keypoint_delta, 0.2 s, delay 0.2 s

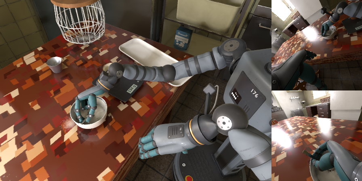R -197 603 388, -9 70 -71, -99 0 12, 7, tips 15 34 124, 24 56 126, 6 56 125, -10 43 56, -22 41 51. L 80 501 226, -1 100 0, 99 1 -15, 96, tips 15 12 123, 21 -106 124, 4 -106 125, -13 -107 122, -28 -104 102. Camera 1443, 0 75 66, 100 0 0

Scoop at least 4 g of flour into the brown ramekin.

R500500506498526530511526528t502515495i498492497m499491496r500500500l501499501 L500500500
